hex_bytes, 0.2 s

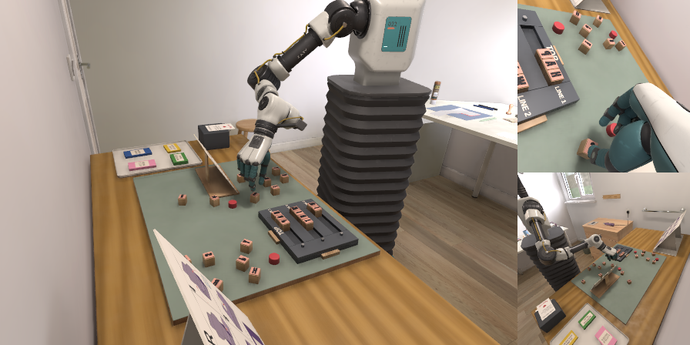R 3 453 856, -1 100 0, -51 -1 -86, 16, tips 15 25 124, 15 69 126, 7 43 74, -10 40 66, -21 39 60. Base. Camera 534, 1 44 90, 100 -2 0

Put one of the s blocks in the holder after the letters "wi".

79D7BF81180A8007B2D50800800800800800800800800800800800800800800800800800800
